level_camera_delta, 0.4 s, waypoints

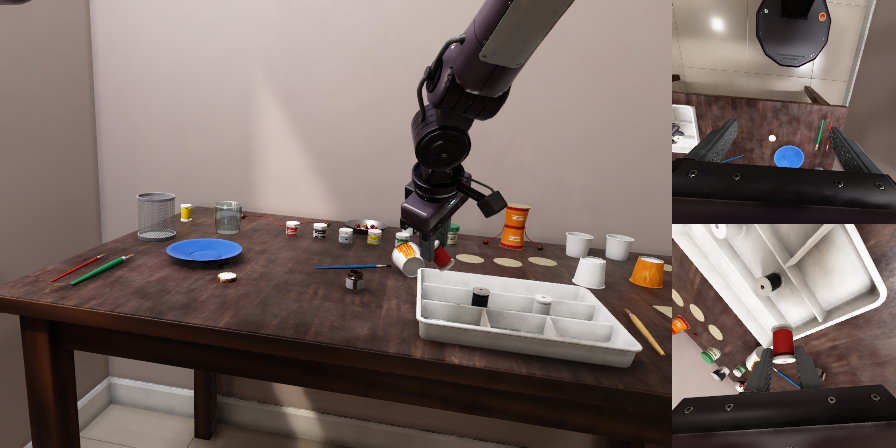R 167 198 712, 17 83 53, -64 50 -59, 26. L -256 -114 558, 0 100 0, -98 0 18, 110. Camera 317, 2 24 97, 100 -7 0

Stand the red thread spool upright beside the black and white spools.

R544499500520535532474 L500500500500500500500
